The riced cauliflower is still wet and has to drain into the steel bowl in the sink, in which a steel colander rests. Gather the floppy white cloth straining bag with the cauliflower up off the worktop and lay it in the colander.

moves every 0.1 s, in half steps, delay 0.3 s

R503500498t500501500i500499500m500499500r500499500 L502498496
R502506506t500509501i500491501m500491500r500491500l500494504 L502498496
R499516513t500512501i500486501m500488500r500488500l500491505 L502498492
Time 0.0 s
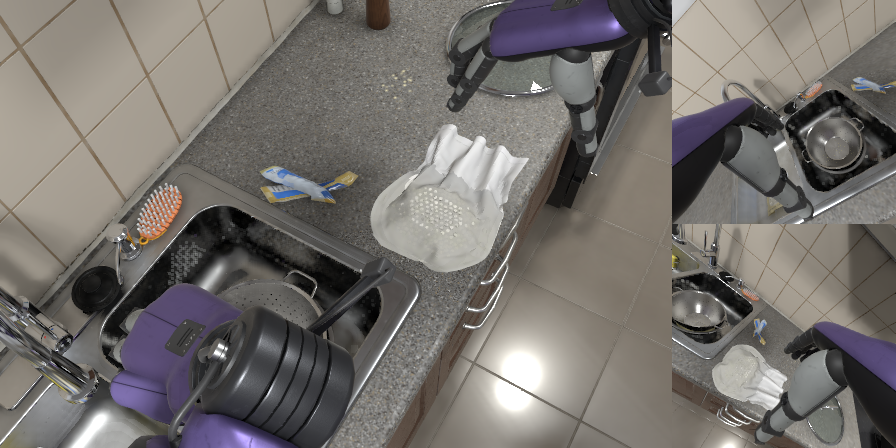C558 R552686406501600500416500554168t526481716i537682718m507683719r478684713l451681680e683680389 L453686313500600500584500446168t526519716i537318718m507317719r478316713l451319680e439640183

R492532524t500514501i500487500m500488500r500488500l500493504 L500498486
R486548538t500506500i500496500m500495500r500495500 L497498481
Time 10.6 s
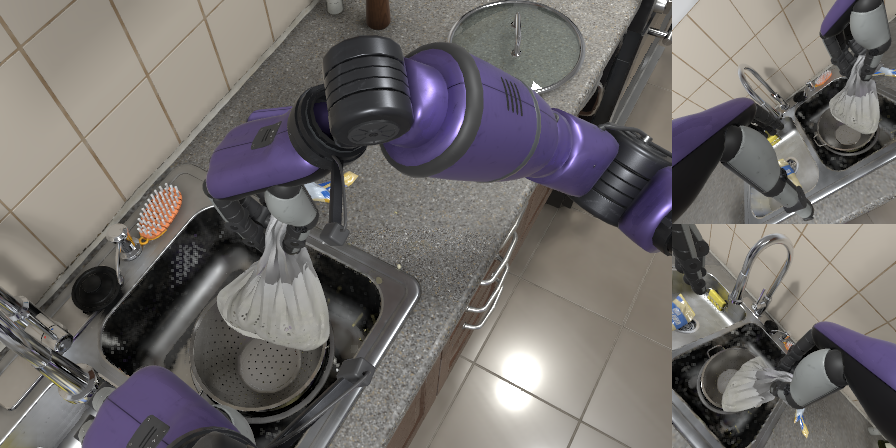C558 R461694364503600500405503531008t531563717i538601722m506593719r478588713l452592691e587692381 L448686291500600500584500446168t526519716i537318718m507317719r478316713l451319680e429642164

R467538471499494506500
R479536478499494506500m501490496
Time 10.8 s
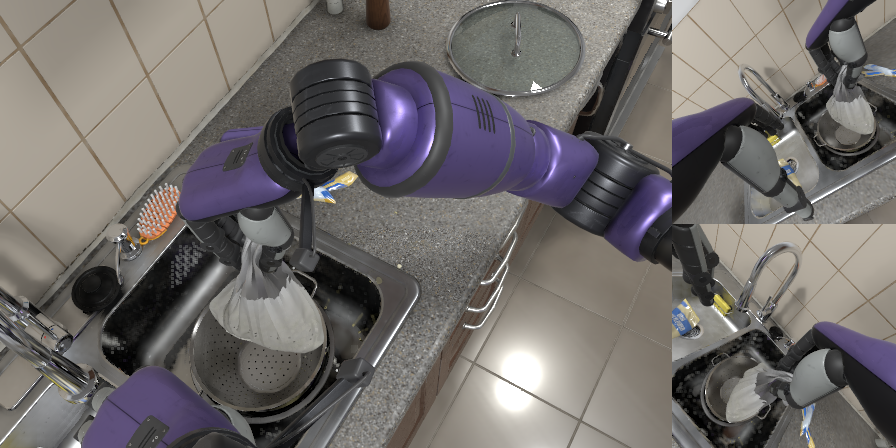C558 R453696359502600500404502528008t531563717i538602722m506593719r478588713l452592691e580691378 L448686291500600500584500446168t526519716i537318718m507317719r478316713l451319680e429642164

R487528487497496507500
R495520492497496507500
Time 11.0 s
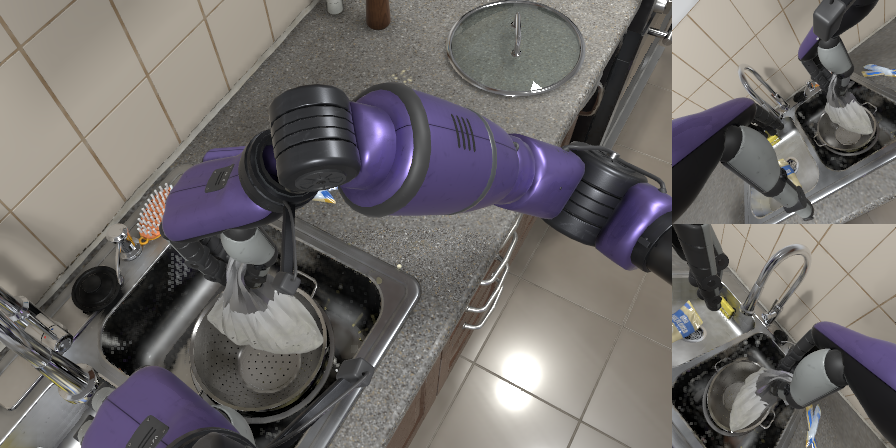C558 R447702354503600501403502526008t530563717i537602722m506593719r478588713l452592691e575694374 L448686291500600500584500446168t526519716i537318718m507317719r478316713l451319680e429642164

R501510497t500533488
hold
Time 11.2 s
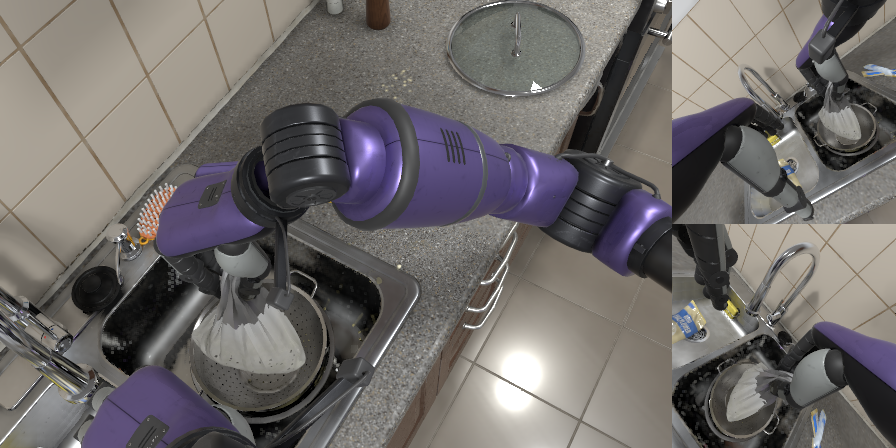C558 R445704353502600501403502524008t530563717i537602722m506593719r478588713l452592691e575695373 L448686291500600500584500446168t526519716i537318718m507317719r478316713l451319680e429642164

hold
Ri499472490
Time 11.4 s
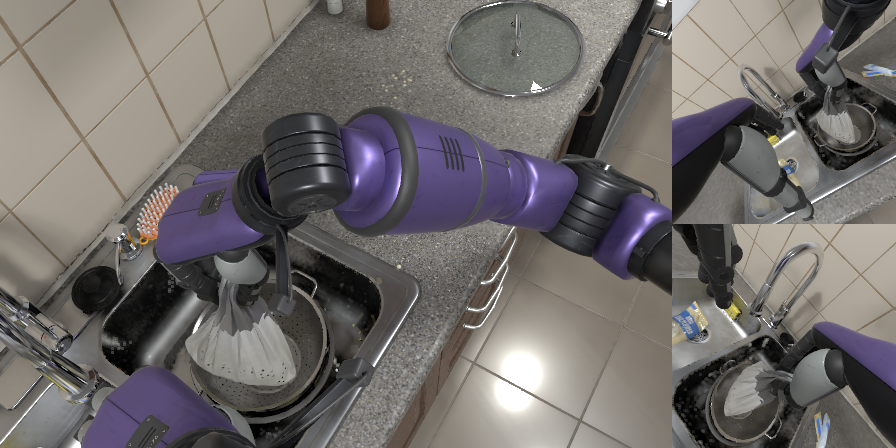C558 R444707352501600501403501523008t531563717i536602722m506592719r478588713l452592691e575697373 L448686291500600500584500446168t526519716i537318718m507317719r478316713l451319680e429642164

hold
hold
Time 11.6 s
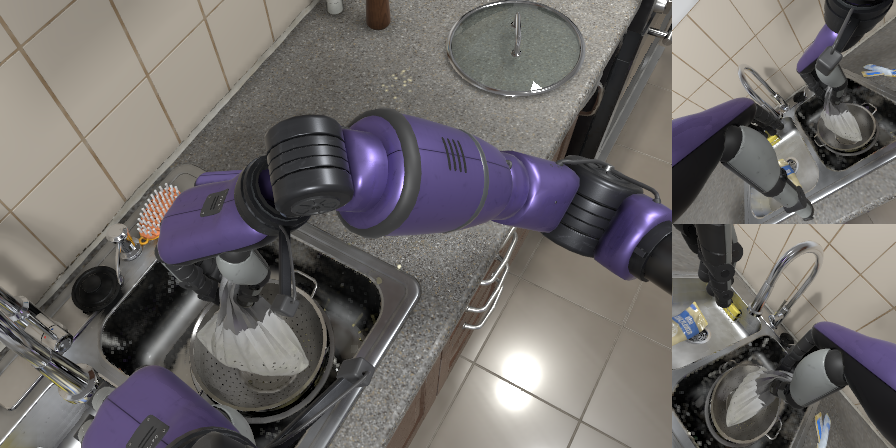C558 R444707352500600500403500523008t531563717i536602722m506592719r478588713l452592691e576698373 L448686291500600500584500446168t526519716i537318718m507317719r478316713l451319680e429642164

hold
hold
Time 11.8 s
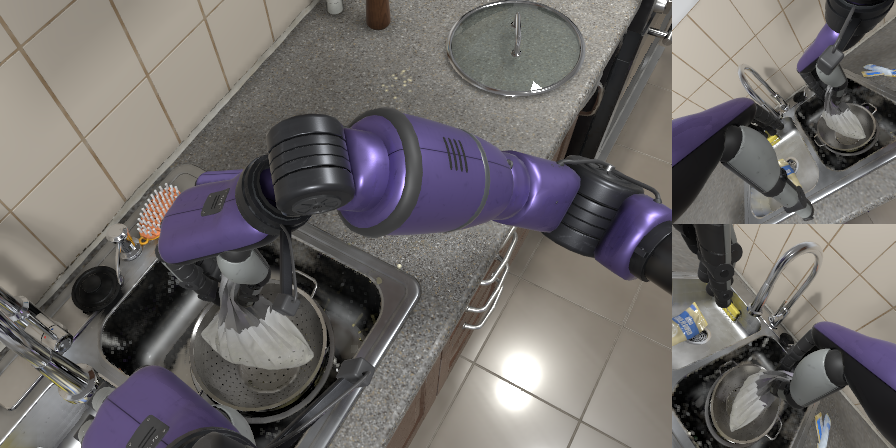C558 R444707352500600500403500523008t531563717i538602722m506591719r478588713l452592691e576698373 L448686291500600500584500446168t526519716i537318718m507317719r478316713l451319680e429642164

hold
hold
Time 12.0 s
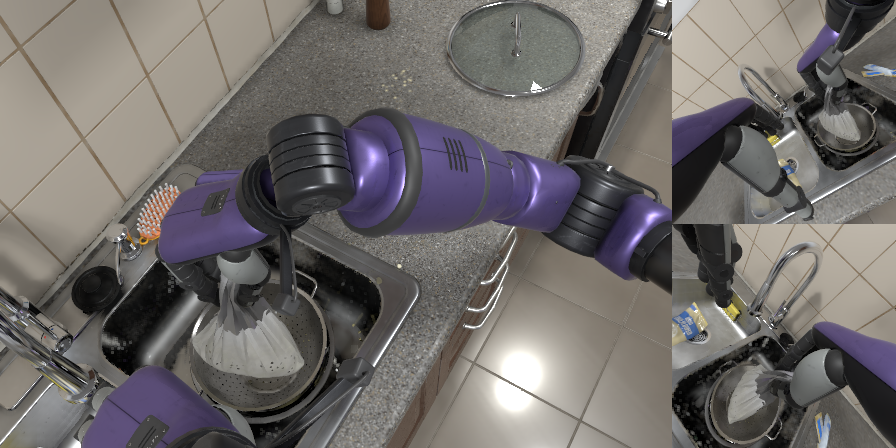C558 R444707352500600500403500523008t531563717i538602722m506591719r478588713l452592691e576699373 L448686291500600500584500446168t526519716i537318718m507317719r478316713l451319680e429642164

R502508499
R501524502
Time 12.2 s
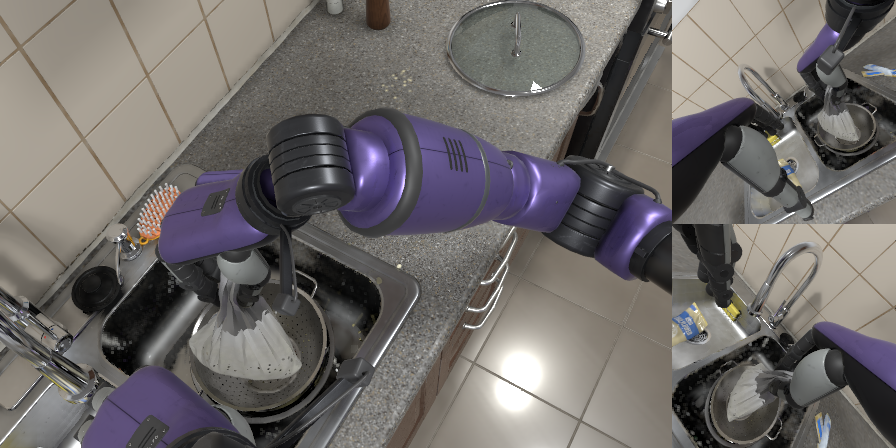C558 R444707352499600500403499523007t532563717i538602722m506591719r478588713l452592691e576699373 L448686291500600500584500446168t526519716i537318718m507317719r478316713l451319680e429642164

R499544503
R498558504
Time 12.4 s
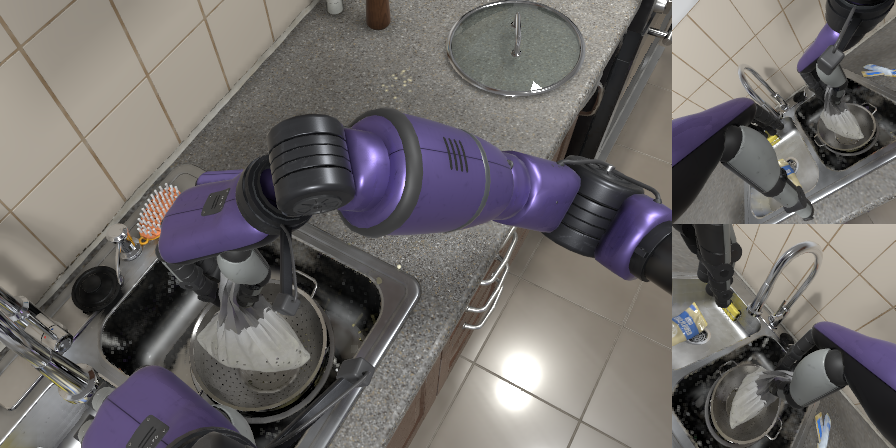C558 R444707352499600500403499523007t532563717i538602722m506590718r478588713l452592691e576699373 L448686291500600500584500446168t526519716i537318718m507317719r478316713l451319680e429642164

R499572503
R501578502500500500500e513540491
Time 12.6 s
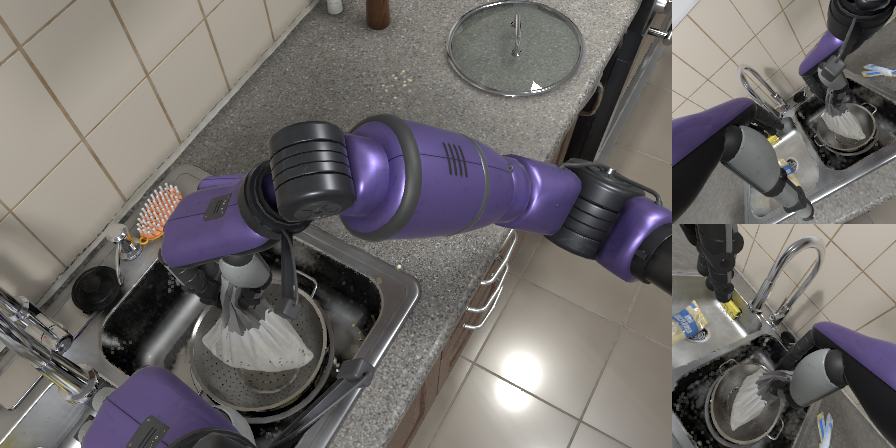C558 R444711353500600500403500523007t532563717i538602722m507590718r478588713l452592691e577700373 L448686291500600500584500446168t526519716i537318718m507317719r478316713l451319680e429642164

R502582499t498533488e513540491
R502582499e514544489
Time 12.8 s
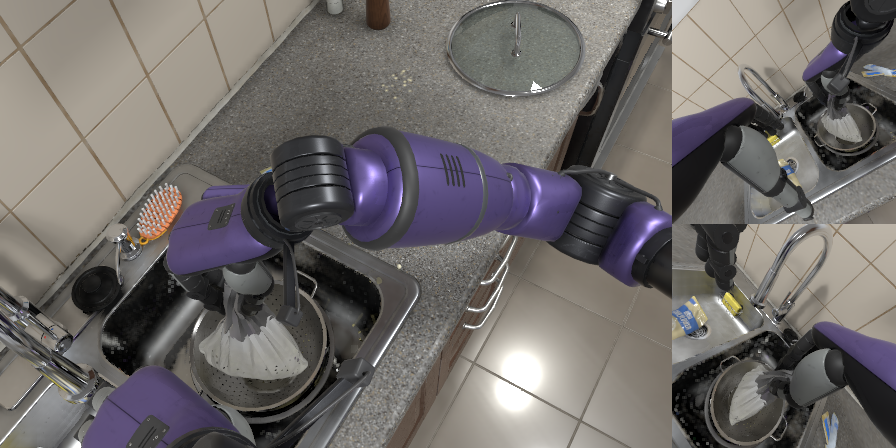C558 R444719353500600500403500523006t532563717i538602723m507590718r478588713l452592691e579704373 L448686291500600500584500446168t526519716i537318718m507317719r478316713l451319680e429642164

R504584499e515548486
R504584499e515544486
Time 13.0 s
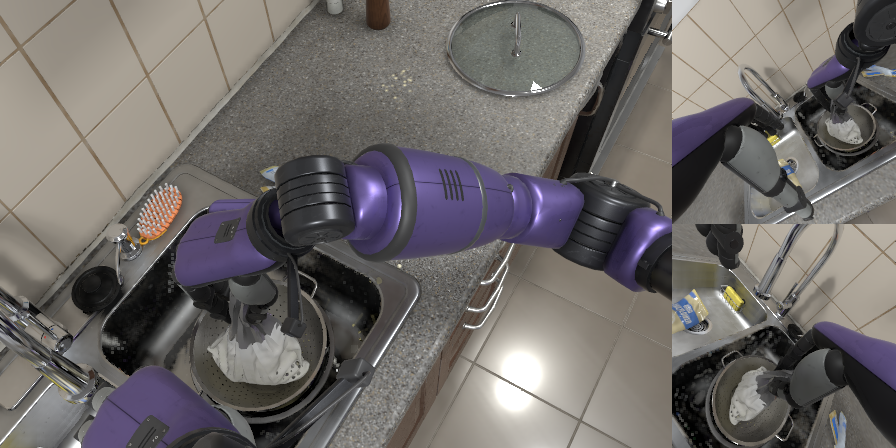C558 R443728354500600500403500523006t532564717i538602722m506590718r478588713l452592691e581708373 L448686291500600500584500446168t526519716i537318718m507317719r478316713l451319680e429642164

R503576498
R502568496
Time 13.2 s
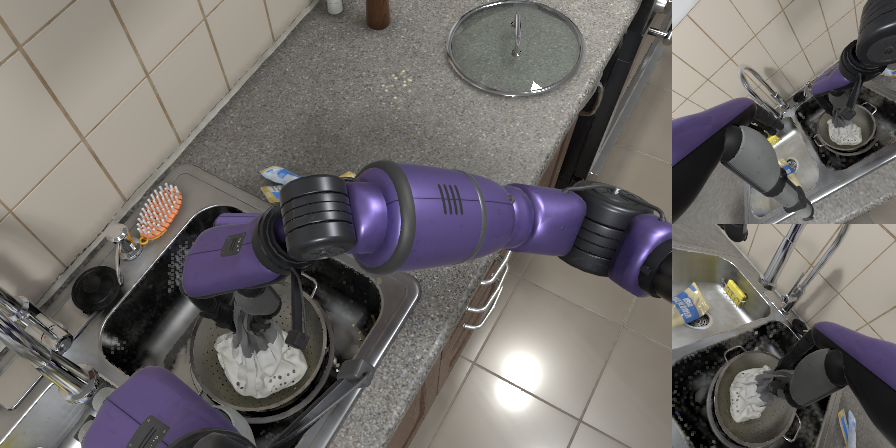C558 R443737354500600500403500523006t533564717i538602723m506590718r478588713l452592691e584713372 L448686291500600500584500446168t526519716i537318718m507317719r478316713l451319680e429642164

R502558499
R502550499m501493497
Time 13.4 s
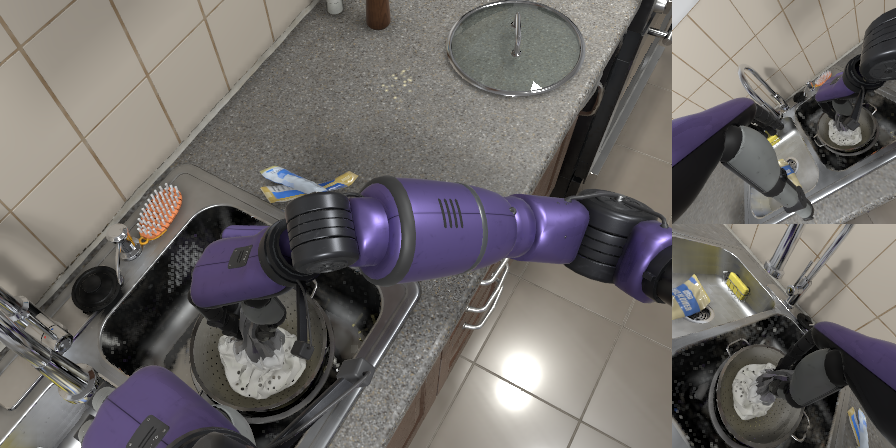C558 R444748354500600500403500523006t533565717i538603723m506590718r478588713l452592691e588719371 L448686291500600500584500446168t526519716i537318718m507317719r478316713l451319680e429642164

R503540498
R503534498i497471490
